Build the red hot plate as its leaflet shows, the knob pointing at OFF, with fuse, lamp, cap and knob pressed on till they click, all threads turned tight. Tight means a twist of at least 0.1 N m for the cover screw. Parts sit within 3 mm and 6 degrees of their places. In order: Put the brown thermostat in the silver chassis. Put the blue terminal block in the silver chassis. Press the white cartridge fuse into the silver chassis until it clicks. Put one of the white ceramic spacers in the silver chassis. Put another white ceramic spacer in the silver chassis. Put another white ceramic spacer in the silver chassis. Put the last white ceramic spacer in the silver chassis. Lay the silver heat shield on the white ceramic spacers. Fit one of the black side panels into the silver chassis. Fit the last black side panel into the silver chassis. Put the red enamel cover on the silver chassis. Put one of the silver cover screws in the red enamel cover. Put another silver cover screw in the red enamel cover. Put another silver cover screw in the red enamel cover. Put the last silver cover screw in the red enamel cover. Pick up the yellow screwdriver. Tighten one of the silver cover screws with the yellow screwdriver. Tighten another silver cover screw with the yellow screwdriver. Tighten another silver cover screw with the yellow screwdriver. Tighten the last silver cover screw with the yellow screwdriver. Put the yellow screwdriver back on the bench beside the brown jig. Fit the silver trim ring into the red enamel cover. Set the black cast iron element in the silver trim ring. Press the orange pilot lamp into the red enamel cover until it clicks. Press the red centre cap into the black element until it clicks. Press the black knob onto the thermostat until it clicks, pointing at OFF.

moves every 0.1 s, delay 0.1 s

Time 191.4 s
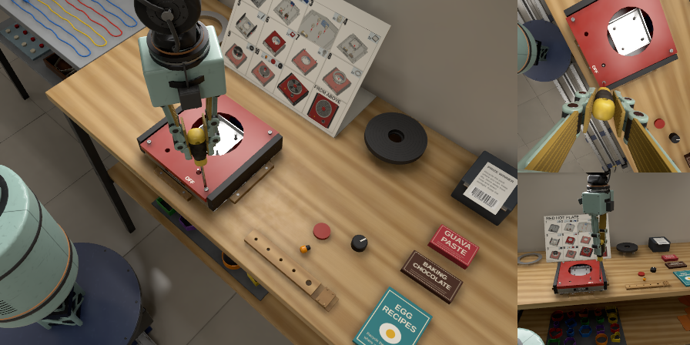C557 R473676386500600501595500531030e382516379

R501500500500461500500
R501500500500460500500
R500500500500461500500
R500500501500461500500
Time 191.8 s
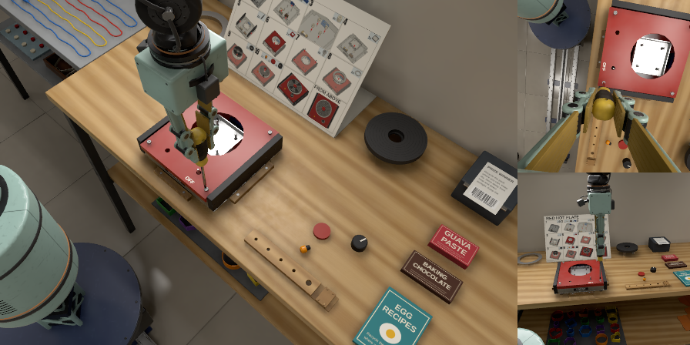C557 R473676386500600500560500580030e383516379

R500499501500461499500
R500500501500461500500
R500500500500460500500
R501500500500460500500
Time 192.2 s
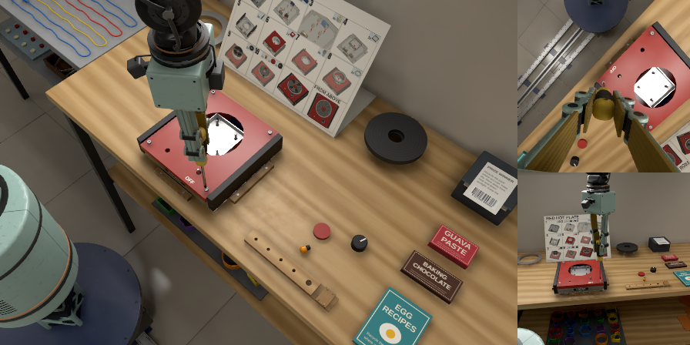C557 R473676386500600500504500600030e383516380

R500499500500461500500
R499500501500461500500
R499500501500461500500
R500500501500461500500
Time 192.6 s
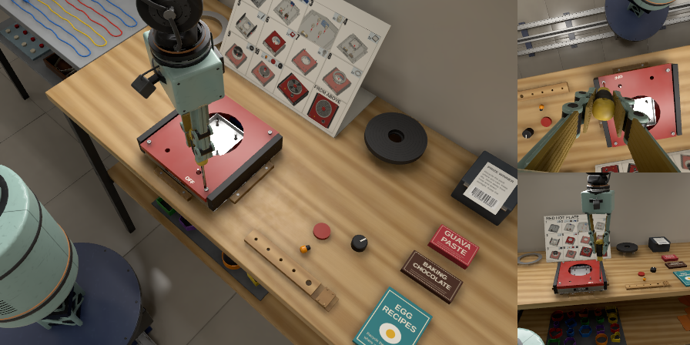C557 R473676386500600500452500588030e383516380

R500499500500461500500
R500500500500461500500
R499500500500461500500
R499500500500460500500
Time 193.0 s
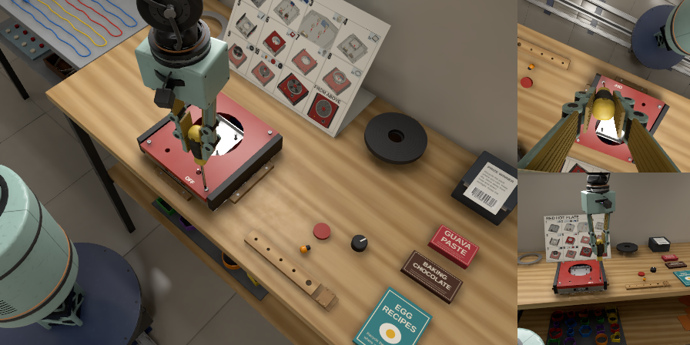C557 R473676386500600500408500538030e383516380

R499499500500461500500
R499499500500461500500
R500501500500465500500
R500504500500479500500
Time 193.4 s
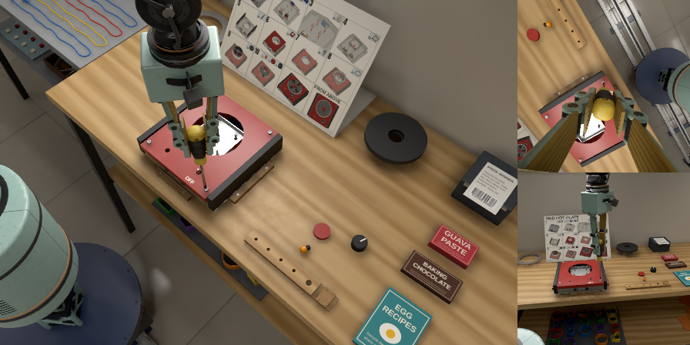C557 R473676386500600500401500486030e382516380

R500506500500497500500
R500504500500518500500
R500502500500533500500
R501502500500539500500
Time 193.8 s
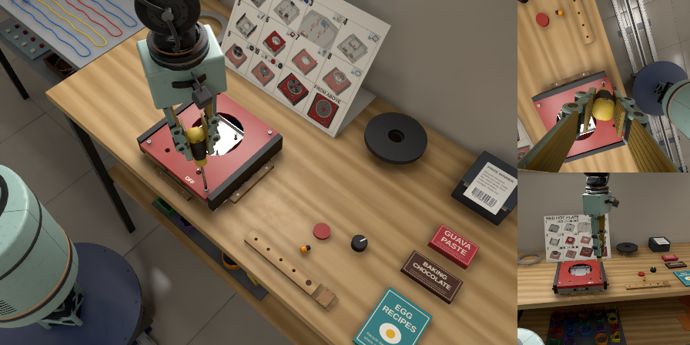C557 R472678386500600500406500466030e383516380

R501502500500541500500
R501502500500540500500
R501502500500540500500
R500502500500541500500
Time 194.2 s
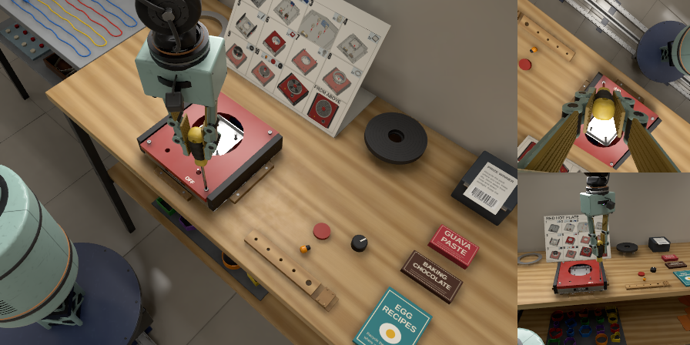C557 R473678386500600500405500531030e383516380

R500502499500540500500
R500502499500540500500
R501502499500540500500
R501502500500540501500
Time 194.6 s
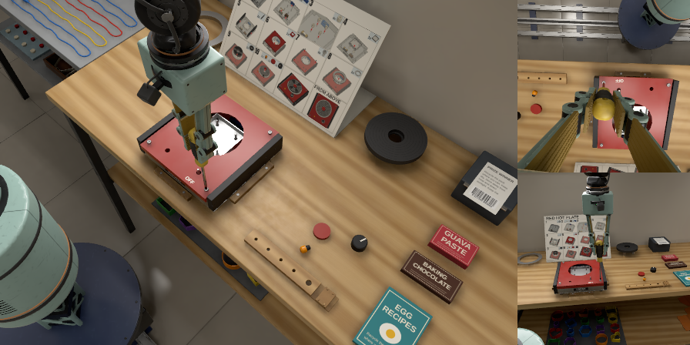C557 R473678386500600500434500575030e383516380

R501502500500541501500
R500502499500540500500
R499502499500540500500
R499502499500541500500
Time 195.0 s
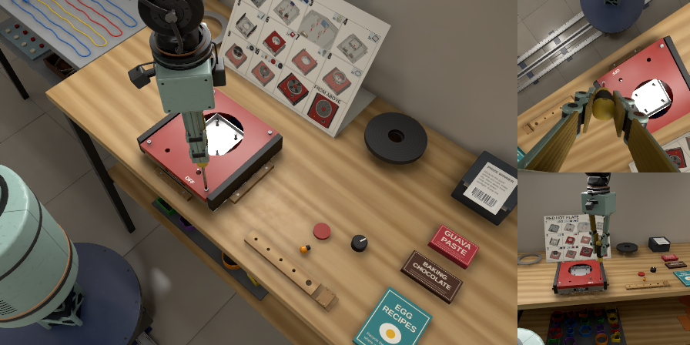C557 R473678386500600500496500600030e384516380

R500502500500540500500
R500502499500540501500
R500502499500541501500
R500502499500541501500
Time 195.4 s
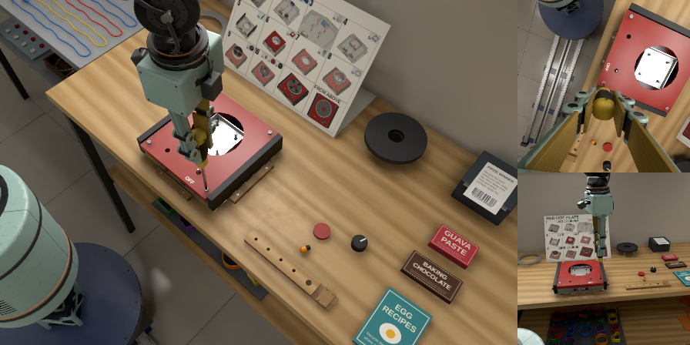C557 R473678386500600500554499584030e383516379

R499502500500540500500
R499502500500540500500
R499502500500540501500
R500502499500541501500
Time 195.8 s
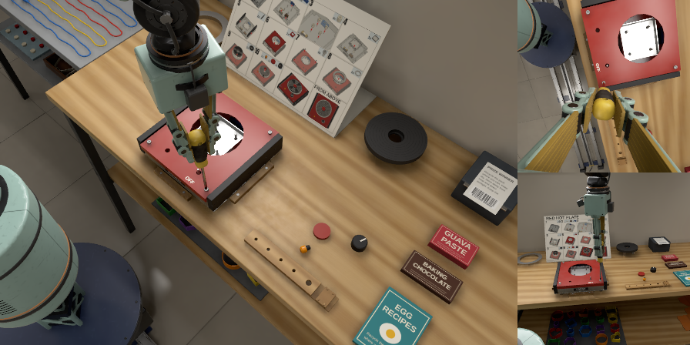C557 R473678386501600500592499539030e383516379

R500502499500540501500
R499502500500540501500
R499502500500541501500
R499502500500541500500
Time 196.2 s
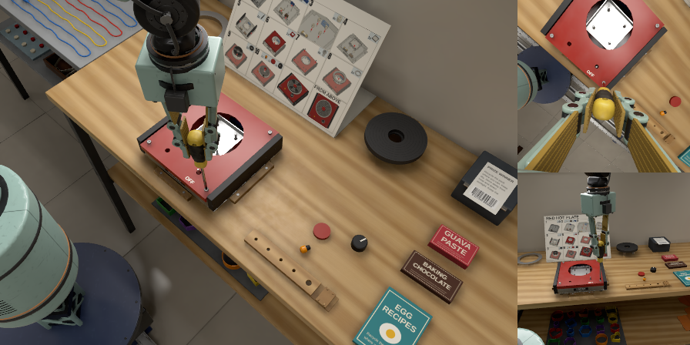C557 R473678386500600500598500479030e383516379

R499502500500540501500
R500502500500540501500
R500502500500540501500
R499502500500540500500
